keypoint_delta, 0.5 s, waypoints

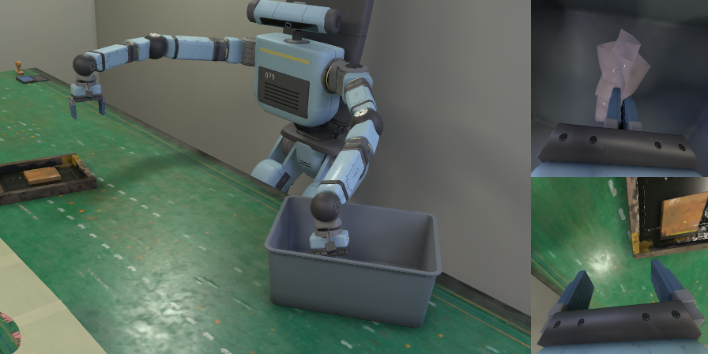R -607 682 2057, 0 100 0, -85 0 -52, 90. L 216 843 1323, 18 95 -25, -95 24 20, 3. Camera 896, 2 40 92, 100 -5 0

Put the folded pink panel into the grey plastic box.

R500500500 L482518503504499501496501503
